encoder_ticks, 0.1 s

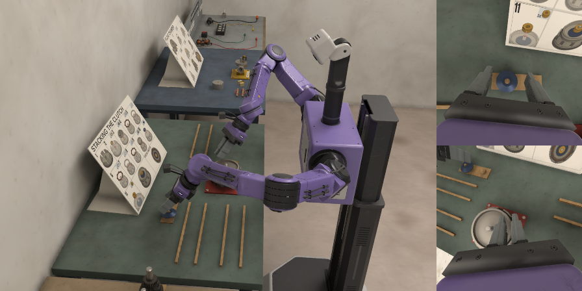R joints 134 39 62 133 63 59 55, 445 -32 107, 54 32 -78, 49 -87 -2, 14. L joints 125 52 51 109 59 57 42, 610 229 61, 61 -7 -79, -11 -99 0, 70. Torso joints 615. Base. Camera 332 1481 1065, 7 -85 -52, -100 -8 1
3567,2497,2755,3557,2762,2722,2674,14,3470,2643,2627,3287,2723,2692,2523,70,615,0,0,2048

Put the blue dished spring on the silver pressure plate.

3632,2594,2736,3575,2811,2772,2597,14,3444,2641,2618,3290,2690,2669,2558,70,615,0,0,2048
